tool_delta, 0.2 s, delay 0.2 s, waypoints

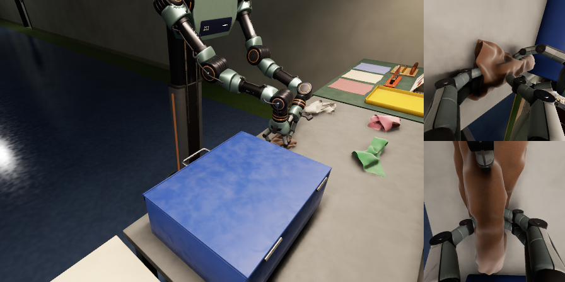R 286 610 914, 7 99 10, 80 0 -60, 38, tips 0 -35 145, 12 20 147, -12 20 147. L 346 601 1002, -43 71 -56, -42 -71 -57, 40, tips 0 29 145, 12 -28 147, -12 -28 146. Base. Camera 1458, 0 54 84, 100 0 0

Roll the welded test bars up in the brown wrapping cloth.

R500500499500500499486t500533488i500473488m500473488 L501505505500500500499t500500500i500499500m500500500 B500500500
